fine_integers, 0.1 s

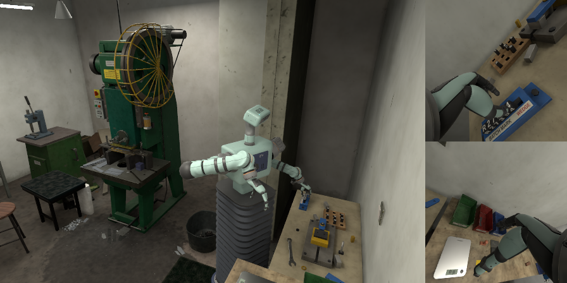R 430 -318 1374, 1 0 -100, 100 0 1, 81, tips 13 -10 103, 18 89 104, 3 90 105. L 105 491 943, 2 1 -100, -86 -51 -2, 16, tips 13 -20 104, 13 -59 105, 6 -37 62. Base. Camera 1184 -1066 2083, -78 51 -37, 55 83 0
42979,-31758,137408,22214,22160,89,8060,1259,-1033,10330,1784,8897,10428,338,8962,10529,10452,49136,94340,-27175,15381,-246,1552,1312,-2001,10433,1283,-5930,10526,569,-3695,6156,0,0,0

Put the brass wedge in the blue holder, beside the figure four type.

42944,-31780,137413,22218,22165,85,8060,1258,-1031,10331,1785,8896,10429,337,8961,10529,13899,48485,97073,-27434,14891,-257,1608,1331,-2006,10437,1282,-5999,10524,568,-3701,6175,-3,-3,-3
